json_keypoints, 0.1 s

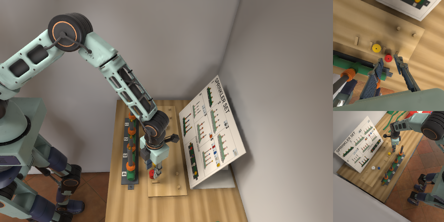R 547 -83 67, 0 0 -100, 60 -80 0, 39. Base. Camera 507 -563 912, 10 69 -72, 100 -6 8
{"arm": {"points": [547.2, -83.5, 187.1, 529.5, -59.7, 67.2, 564.6, -106.9, 67.1]}, "base": [0.0, 0.0, 0.000]}

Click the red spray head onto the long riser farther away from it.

{"arm": {"points": [547.1, -83.5, 171.9, 529.3, -59.6, 52.0, 564.3, -106.8, 51.8]}, "base": [-0.2, -0.1, 0.000]}
